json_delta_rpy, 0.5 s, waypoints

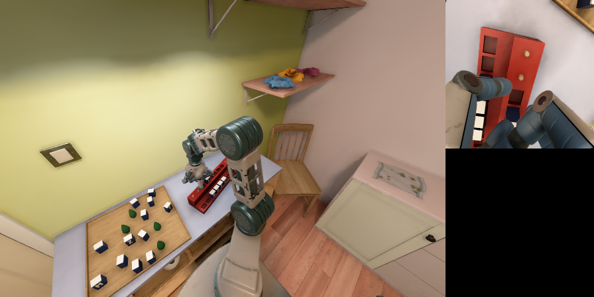R 485 -116 936, 5 -1 -100, 96 -27 5, 32, tips 0 -26 157, -23 0 98, 0 24 157, -21 0 125. Base. Camera 6 108 1576, 61 -50 -62, -64 -77 0

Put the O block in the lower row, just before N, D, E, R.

{"arm": {"position": {"x": -12.6, "y": 199.8, "z": 0.1}, "rotation": {"roll": 0.9, "pitch": 1.7, "yaw": -28.6}, "thumb": {"thumb_x": 0.0, "thumb_y": -0.8, "thumb_z": 0.2}, "index": {"index_x": 0.2, "index_y": 0.0, "index_z": -0.3}, "middle": {"middle_x": 0.0, "middle_y": 0.4, "middle_z": 0.6}, "ring": {"ring_x": 0.2, "ring_y": 0.0, "ring_z": -0.2}}}
